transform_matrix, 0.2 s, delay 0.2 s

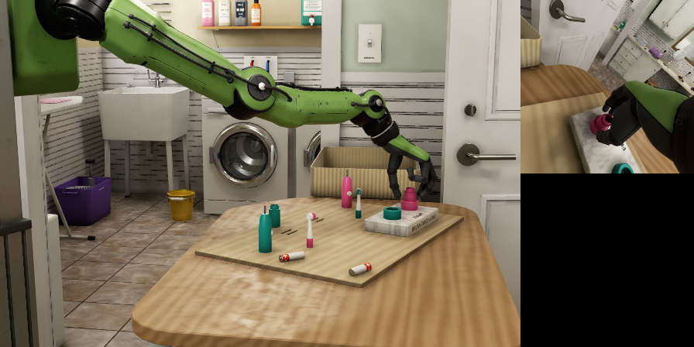R 652 -530 934, 2 -2 -100, 67 -74 2, 39, tips 15 20 124, 24 73 125, 7 74 125, -10 40 64. Base. Camera -842 -1218 1292, 79 58 -19, 59 -81 -1
matrix: 0.745 0.667 0.016 0.652 0.667 -0.745 -0.016 -0.530 0.001 0.023 -1.000 0.934; gripper: 0.039; thumb: 0.015 0.020 0.124; index: 0.024 0.073 0.125; middle: 0.007 0.074 0.125; ring: -0.010 0.040 0.064
base: 0.000 0.000 0.000

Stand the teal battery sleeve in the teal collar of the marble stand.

matrix: 0.751 0.660 0.014 0.650 0.660 -0.750 -0.028 -0.532 -0.008 0.031 -0.999 0.944; thumb: 0.016 0.020 0.124; middle: 0.006 0.073 0.125; ring: -0.010 0.041 0.066
